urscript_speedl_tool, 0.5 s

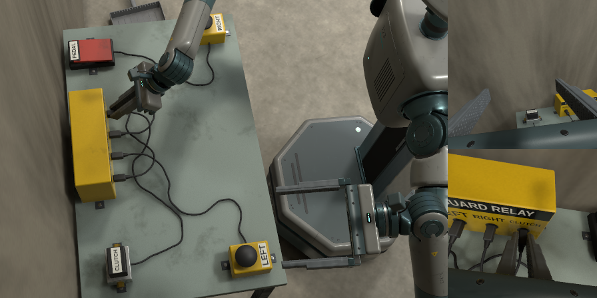R -197 1477 765, -63 77 -10, -16 0 99, 16. L 186 1074 324, -98 19 -4, -6 -8 100, 128. Base. Camera 1539, 6 91 41, 100 -7 0

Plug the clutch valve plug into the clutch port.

speedl(in_tool([0.003, 0.000, -0.006, 0.00, -0.01, 0.00]), a=5) # right
rq_move(196) # right
speedl(in_tool([0.000, 0.000, -0.002, 0.00, 0.00, 0.00]), a=5) # left
rq_move(0) # left
set_base([-0.001, 0.000, -0.001])
